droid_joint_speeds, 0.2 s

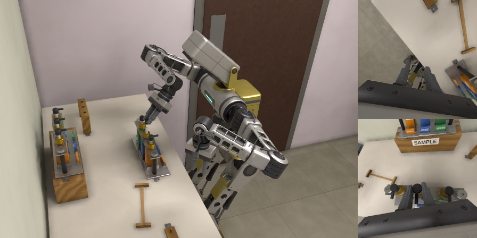R joints 114 21 -91 122 -110 83 90, 416 10 1065, 65 17 -74, 25 -97 0, 22. L joints 104 86 -81 127 106 -108 -97, 297 345 1024, 0 0 -100, 64 -77 0, 36. Torso joints 371. Base. Camera 761 1320 1983, -29 -78 -56, -94 33 3

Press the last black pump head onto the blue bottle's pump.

[-0.12, -0.05, -0.12, 0.02, -0.20, -0.02, 0.13, 0.89, 0.00, 0.01, 0.00, 0.01, 0.00, 0.00, 0.00, 0.67, 0.000, 0.000, 0.000, 0.00]
